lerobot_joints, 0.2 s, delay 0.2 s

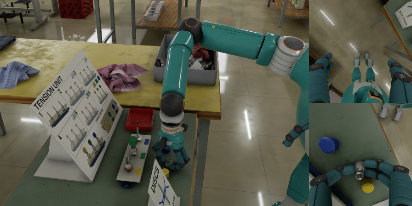R joints 107 86 -100 106 94 -63 -61, 484 -346 2, 0 0 -100, -22 98 0, 18, tips 0 -20 129, 12 15 130, -12 15 131. L joints 133 56 -71 103 -65 100 -9, 435 63 284, 0 0 -100, 0 -100 0, 126, tips 0 75 145, 12 -74 147, -12 -74 147. Torso joints 381. Camera 1033 243 734, -54 -66 -52, -77 63 0
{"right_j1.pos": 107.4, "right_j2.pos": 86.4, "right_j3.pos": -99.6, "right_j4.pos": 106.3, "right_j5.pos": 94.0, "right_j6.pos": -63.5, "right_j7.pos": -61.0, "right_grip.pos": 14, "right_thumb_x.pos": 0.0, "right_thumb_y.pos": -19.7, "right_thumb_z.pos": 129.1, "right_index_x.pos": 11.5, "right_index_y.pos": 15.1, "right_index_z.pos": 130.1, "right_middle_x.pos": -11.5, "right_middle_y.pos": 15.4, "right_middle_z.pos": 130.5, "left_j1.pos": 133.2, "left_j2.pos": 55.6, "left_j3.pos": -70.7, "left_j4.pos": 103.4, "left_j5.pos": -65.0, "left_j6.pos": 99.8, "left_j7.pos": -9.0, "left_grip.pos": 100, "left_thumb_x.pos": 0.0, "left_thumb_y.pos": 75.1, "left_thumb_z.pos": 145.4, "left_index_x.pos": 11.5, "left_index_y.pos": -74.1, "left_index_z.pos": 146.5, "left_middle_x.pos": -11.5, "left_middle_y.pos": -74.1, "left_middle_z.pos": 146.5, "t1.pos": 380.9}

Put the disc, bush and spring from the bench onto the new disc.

{"right_j1.pos": 107.9, "right_j2.pos": 86.7, "right_j3.pos": -99.2, "right_j4.pos": 106.7, "right_j5.pos": 94.3, "right_j6.pos": -64.3, "right_j7.pos": -61.0, "right_grip.pos": 3, "right_thumb_x.pos": 0.0, "right_thumb_y.pos": -13.8, "right_thumb_z.pos": 126.4, "right_index_x.pos": 11.5, "right_index_y.pos": 11.8, "right_index_z.pos": 128.3, "right_middle_x.pos": -11.5, "right_middle_y.pos": 11.2, "right_middle_z.pos": 128.8, "left_j1.pos": 133.2, "left_j2.pos": 55.6, "left_j3.pos": -70.7, "left_j4.pos": 103.5, "left_j5.pos": -65.0, "left_j6.pos": 99.8, "left_j7.pos": -9.0, "left_grip.pos": 100, "left_thumb_x.pos": 0.0, "left_thumb_y.pos": 75.1, "left_thumb_z.pos": 145.4, "left_index_x.pos": 11.5, "left_index_y.pos": -74.0, "left_index_z.pos": 146.5, "left_middle_x.pos": -11.5, "left_middle_y.pos": -74.1, "left_middle_z.pos": 146.5, "t1.pos": 380.9}
